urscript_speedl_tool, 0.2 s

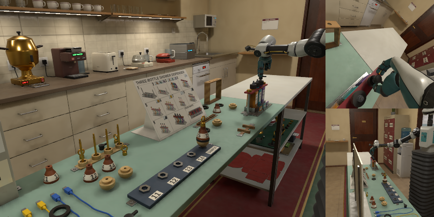R 599 258 1485, 0 100 0, 33 0 94, 33, tips 15 22 125, 24 70 125, 6 71 125, -10 41 62, -22 40 56. Base. Camera 459, -1 29 96, 100 3 0

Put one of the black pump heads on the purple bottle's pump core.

speedl(in_tool([-0.002, 0.001, -0.004, 0.00, 0.00, 0.00]), a=5)
rq_move(165)
set_thumb([0.000, 0.000, 0.000])
set_index([0.000, 0.000, 0.000])
set_middle([0.000, 0.000, 0.000])
set_ring([0.000, -0.001, 0.006])
set_little([0.000, 0.000, 0.000])
set_base([0.000, 0.000, 0.00])
